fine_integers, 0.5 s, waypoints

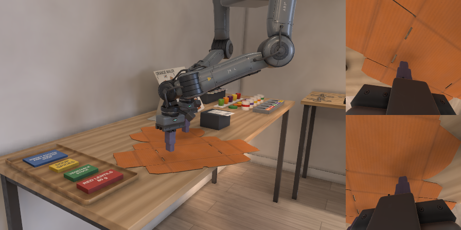R 254 -42 43, 0 0 -100, -91 -41 0, 0. L 375 162 42, 0 0 -100, -91 -41 0, 0. Base. Camera 612 1085 402, -25 -94 -24, -97 25 2
25424,-4164,4278,-26330,17092,-17,0,37507,16189,4229,-26381,17056,-4,0,0,0,0

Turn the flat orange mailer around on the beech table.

17097,-1985,3623,-23356,21060,13,0,45590,18952,3605,-23386,20993,24,0,-17,7,4
